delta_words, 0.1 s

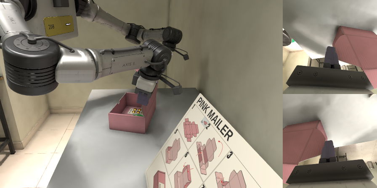R 4 296 652, -21 95 22, -28 15 -95, 0. L 100 294 1031, -29 95 -9, -20 -15 -97, 0. Base. Camera 483, 0 38 92, 100 0 0

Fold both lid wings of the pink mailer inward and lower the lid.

R right 4 up 1 away 12 tipaway 0 L left 2 near 11 B500500500
